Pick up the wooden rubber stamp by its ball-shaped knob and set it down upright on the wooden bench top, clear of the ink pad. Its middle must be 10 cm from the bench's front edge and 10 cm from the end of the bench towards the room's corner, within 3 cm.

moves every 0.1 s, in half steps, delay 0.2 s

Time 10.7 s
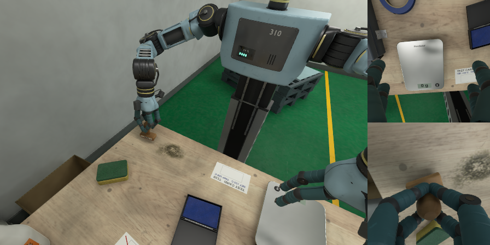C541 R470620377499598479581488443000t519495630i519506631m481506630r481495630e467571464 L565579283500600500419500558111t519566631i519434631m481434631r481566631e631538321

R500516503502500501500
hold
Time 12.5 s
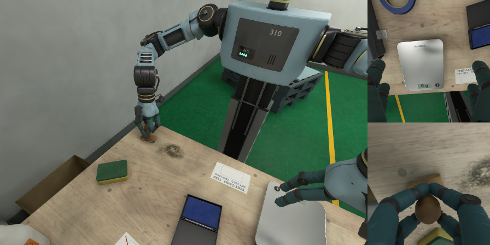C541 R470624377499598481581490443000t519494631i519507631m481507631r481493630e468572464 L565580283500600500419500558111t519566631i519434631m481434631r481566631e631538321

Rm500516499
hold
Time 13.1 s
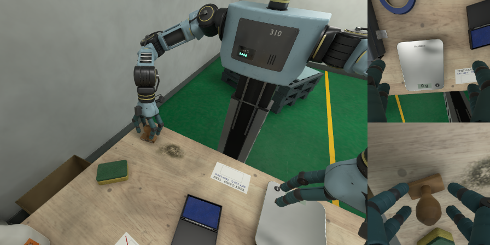C541 R470624377499598481581490443051t519466631i519533631m481534631r481466631e468573464 L565580283500600500419500558111t519566631i519434631m481434631r481566631e631538321

R501444513t500482500i500518500m500518500r500482500
R500422517t500471500i500529500m500529500r500471500
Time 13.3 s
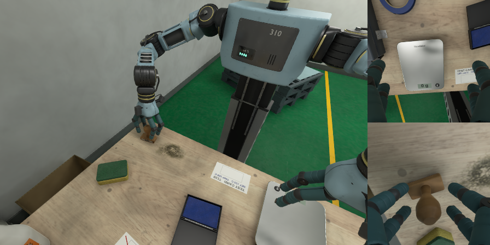C541 R470624377499598481581490443052t519466631i519534631m481534631r481466631e468572464 L565580283500600500419500558111t519566631i519434631m481434631r481566631e631538321

R501408520t500475500i500527500m500527500r500473500
R502404521
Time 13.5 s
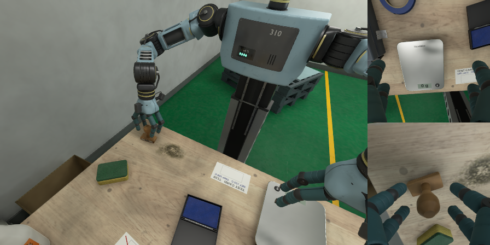C541 R470620378499598481581490443062t519460631i519539631m481539631r481461631e467571465 L565580283500600500419500558111t519566631i519434631m481434631r481566631e631538321

R502416518t500494499i500509499
R502434514
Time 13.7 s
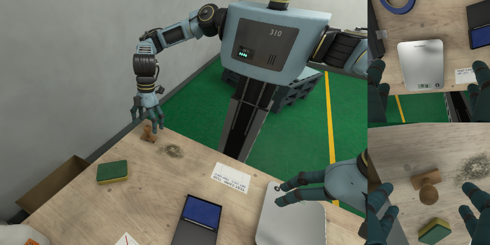C541 R470614379499598480581489443101t519440632i519557632m481557632r481442632e466569466 L565580283500600500419500558111t519566631i519434631m481434631r481566631e631538321

R501458508m500501500
hold
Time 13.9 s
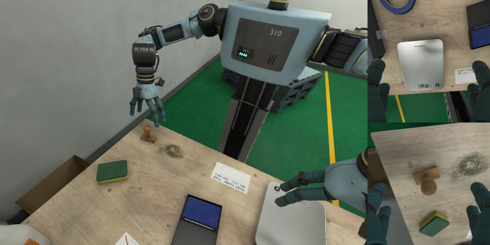C541 R470608380499598480581490442112t519435631i519564631m481564631r481435632e465566467 L565580283500600500419500558111t519566631i519434631m481434631r481566631e631538321

hold
hold
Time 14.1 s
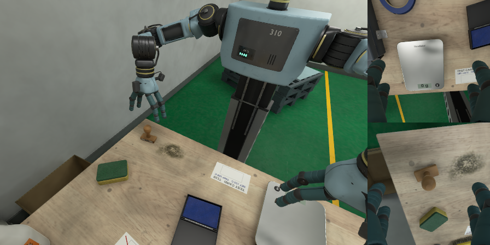C541 R470602381499598480581490443112t519434631i519566631m481566631r481434631e465565467 L565580283500600500419500558111t519566631i519434631m481434631r481566631e631538321

hold
hold
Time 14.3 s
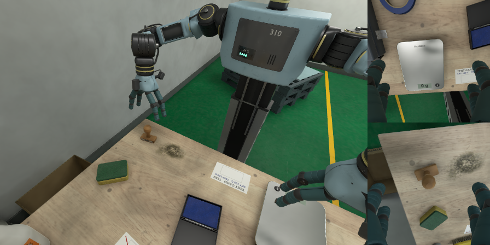C541 R470601381499598481581490443112t519434631i519566631m481566631r481434631e465565466 L565580283500600500419500558111t519566631i519434631m481434631r481566631e631538321

hold
hold
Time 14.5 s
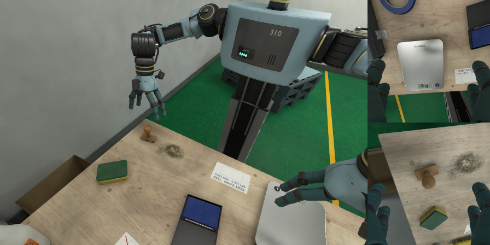C541 R470601381499598481581490443112t519434631i519566631m481566631r481434631e465565466 L565580283500600500419500558111t519566631i519434631m481434631r481566631e631538321

hold
hold
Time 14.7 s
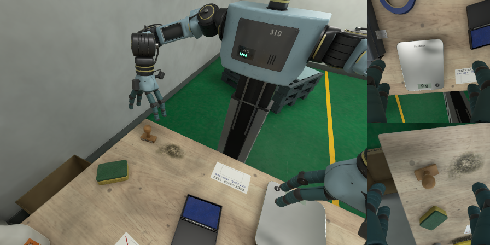C541 R470601381499598481581490443112t519434631i519566631m481566631r481434631e465565466 L565580283500600500419500558111t519566631i519434631m481434631r481566631e631538321

hold
hold
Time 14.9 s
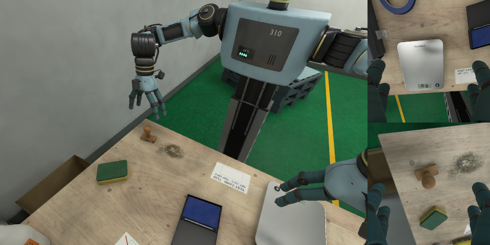C541 R470601381499598481581490443112t519434631i519566631m481566631r481434631e465565466 L565580283500600500419500558111t519566631i519434631m481434631r481566631e631538321

hold
hold
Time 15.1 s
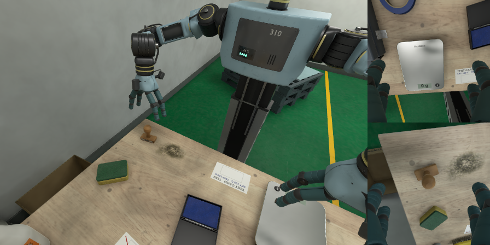C541 R470601381499598481581490443112t519434631i519566631m481566631r481434631e465565466 L565580283500600500419500558111t519566631i519434631m481434631r481566631e631538321

done
